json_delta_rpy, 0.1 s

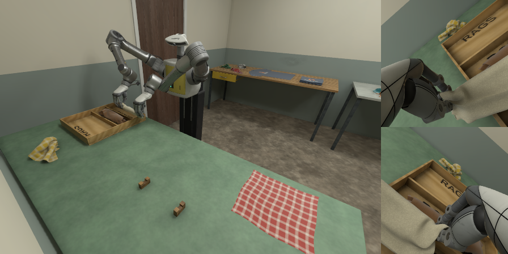R 576 -116 916, 7 0 -100, 100 4 7, 0, tips 17 41 134, 27 56 136, 5 56 136, -11 51 132. L 574 93 917, 6 -1 -100, -100 2 -6, 0, tips 18 -47 133, 29 -60 136, 6 -55 135, -12 -52 132. Base. Camera 1195 959 1410, -70 -51 -50, -60 80 3

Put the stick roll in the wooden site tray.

{"right": {"grip": 0.01}, "base": {"forward": 0.0, "left": -4.2, "turn_left": 0.0}}
